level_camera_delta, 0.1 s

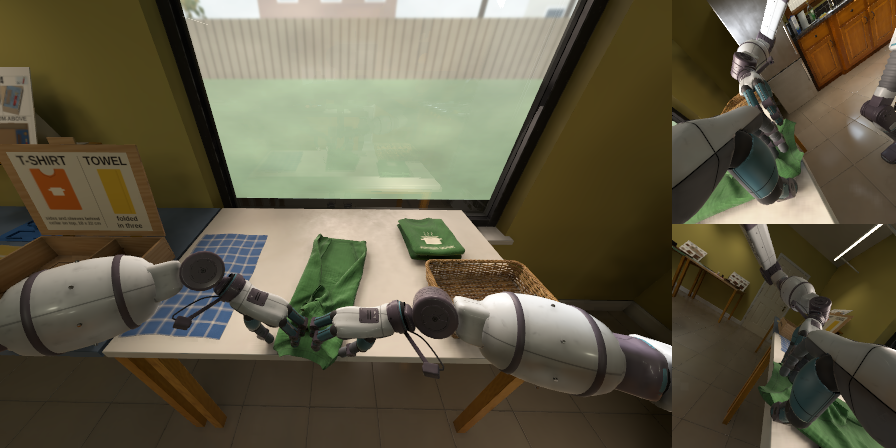R -11 542 269, -46 89 5, -88 -46 10, 47, tips 21 24 153, 30 92 154, 6 92 155. L -137 555 297, 17 99 -2, -98 17 11, 48, tips 21 -24 153, 30 -92 155, 6 -92 155. Base. Head 0 35. Camera 581, 0 57 82, 100 0 0

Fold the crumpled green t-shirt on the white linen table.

R500502500500499493501t500500500i500500500m500500500 L500502500500500502501t500500500i500500500m500500500 B500500500
